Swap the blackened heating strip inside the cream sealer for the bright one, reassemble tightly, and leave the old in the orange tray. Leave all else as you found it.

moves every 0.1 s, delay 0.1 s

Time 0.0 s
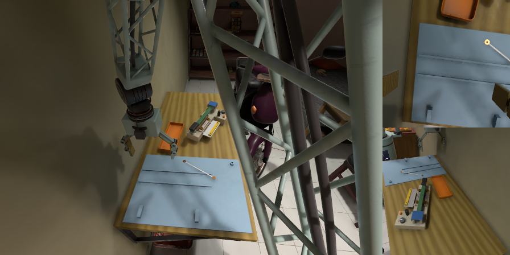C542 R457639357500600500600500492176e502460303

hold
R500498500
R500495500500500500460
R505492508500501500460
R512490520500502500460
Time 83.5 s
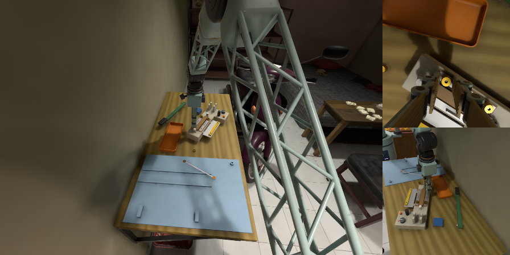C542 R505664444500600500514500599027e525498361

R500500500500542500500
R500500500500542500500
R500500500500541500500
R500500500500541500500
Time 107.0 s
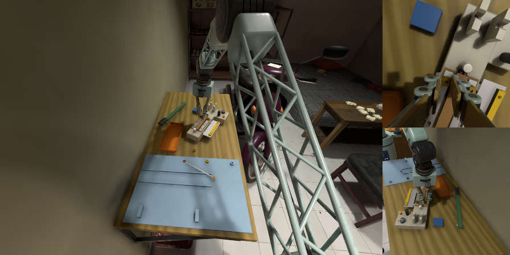C542 R519664468500600500598500479019e534511373

R501500499500458500500
R501500499500459500500
R501500499500459500500
R501500499500459500500
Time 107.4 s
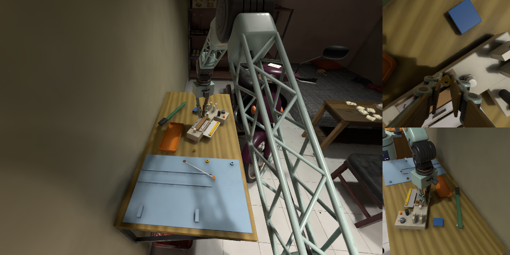C542 R519664468500600500592500540019e534511373

R501500499500459500500
R501500499500459500500
R501500499500458500500
R501500499500459499500
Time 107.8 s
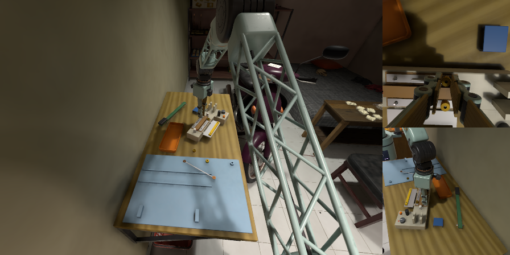C542 R519664468500600500551500586019e534511373

R501500499500459499500
R501500499500458500500
R501500500500458500500
R501500500500459500500
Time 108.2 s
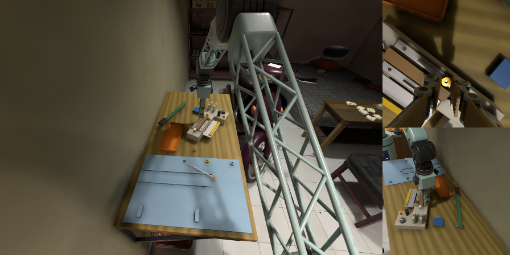C542 R519664468499600500492500600019e534511373

R501500500500459499500
R501500500501459499500
R501500500501459500500
R501500500500459500500
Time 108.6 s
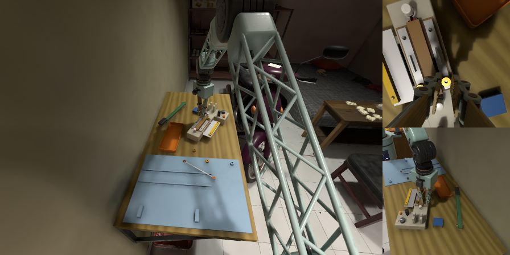C542 R519664468500600500436500576019e534511373

R501500500500459500500
R501500500500463500510
R501500500500479499507
hold
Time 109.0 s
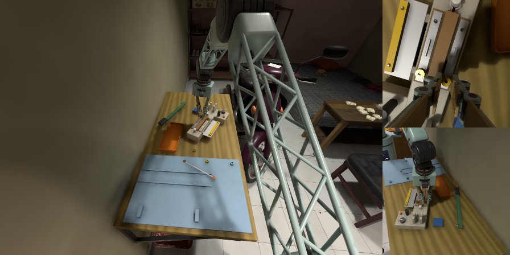C542 R519664468500600500405500531019e534511373

R500500500500500500500
R500500500500505500500
R500500500500521500500
R500500500500535500500
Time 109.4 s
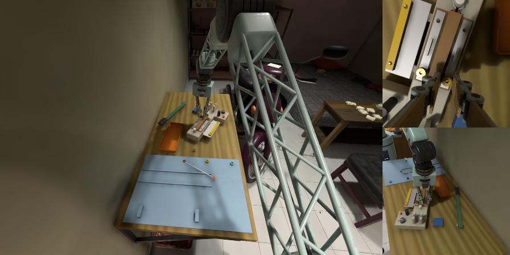C542 R519664468500600500406500535026e534511373

R500500501500541500500
R500500500500542500500
R500500500500542500500
R500500500500541500500
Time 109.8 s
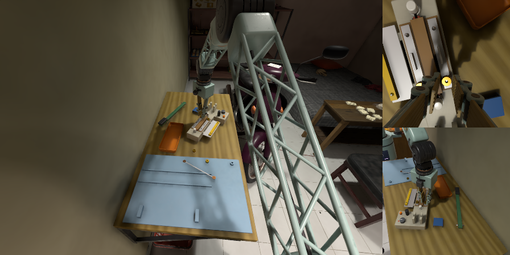C542 R519664468500600500443500582026e534511373

R500500500500541500500
R500501500500541500500
R500500500500541500500
R500500500500541500500
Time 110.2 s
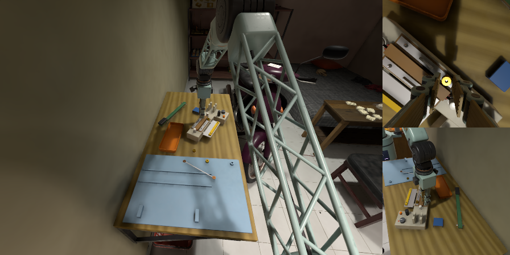C542 R519664468500600500501500600026e534511373

R500500500500542500500
R500500500500542500500
R500500500500541500500
R500500500500541500500
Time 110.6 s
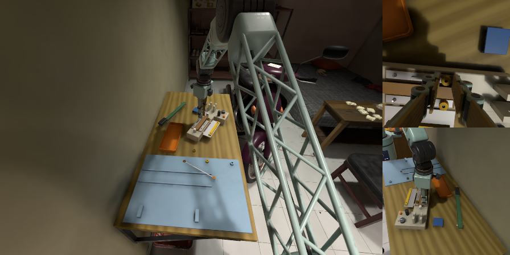C542 R519664468500600500560500580026e534511373

R500500500500541500500
R500501500500541500500
R500500500500541500500
R500500500500541500500
